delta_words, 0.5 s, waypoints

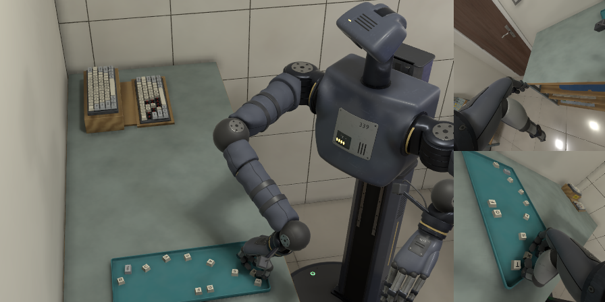R 79 1279 1150, -1 100 0, -76 0 66, 8, tips 17 31 106, 18 64 107, 7 43 74, -10 41 66, -22 39 60. L 380 1061 922, 0 100 0, 68 0 74, 96, tips 15 12 123, 21 -106 124, 4 -106 125, -13 -107 122, -28 -104 102. Base. Camera 1284, 0 61 80, 100 -1 0

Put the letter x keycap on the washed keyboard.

R right 0 ccw 1 close 7t501505498i501493499m500500498r500500498l501500498 L left 1 B500500501
